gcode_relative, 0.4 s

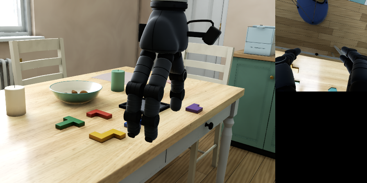R 375 339 204, 0 0 -100, -37 93 0, 129, tips 0 -77 177, 15 75 178, -15 75 178. Base. Camera 56 684 371, 72 -64 -27, -65 -75 5

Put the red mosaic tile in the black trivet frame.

G91 G1 X85.4 Y-35.6 Z-20.6 A0.1 B0.0 C30.3 S100.7
M100 (thumb) 0.0 9.1 0.5
M100 (index) 0.0 -15.3 0.3
M100 (middle) 0.0 -15.3 0.3
